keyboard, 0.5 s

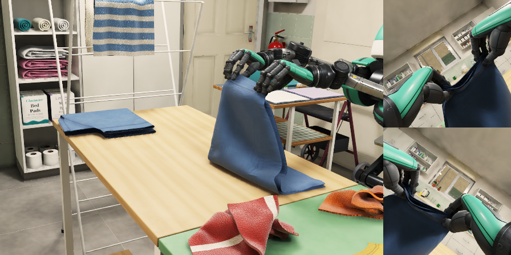R 134 219 1249, -58 62 -54, -44 -79 -43, 0, tips 15 39 124, 21 55 127, 2 53 126, -13 47 121, -27 49 109. L 196 229 1135, -76 62 -18, 60 78 14, 0, tips 15 -38 125, 21 -54 127, 4 -52 126, -13 -47 121, -28 -49 110. Base. Camera 478, 1 29 96, 100 -3 0

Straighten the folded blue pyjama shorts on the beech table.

R> a44 f3 s23 x1 L> a43 f3 s23
